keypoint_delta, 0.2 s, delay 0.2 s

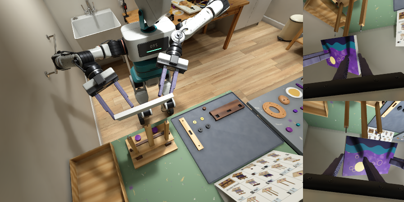R -150 462 294, 57 46 -68, 80 -12 59, 69. L 19 463 364, -25 39 -89, 95 29 -14, 32. Base. Camera 906, -7 81 59, 100 8 0

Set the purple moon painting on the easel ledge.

R500541511513481495503483495 L491539505491482495499488498
